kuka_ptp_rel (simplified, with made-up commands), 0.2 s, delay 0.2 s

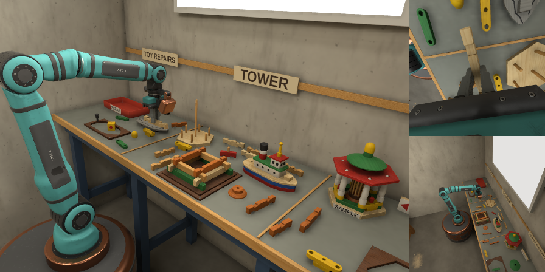R joints -26 -14 116 1 78 89, 462 202 130, -1 1 -100, 89 46 0, 15. Base. Camera 155 -1129 636, 36 85 -40, 93 -38 4

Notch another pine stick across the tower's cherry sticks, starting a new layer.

PTP_REL {A1 6.02, A2 0.74, A3 -0.65, A4 0.11, A5 -0.04, A6 -5.61}
GRIP(0.0)
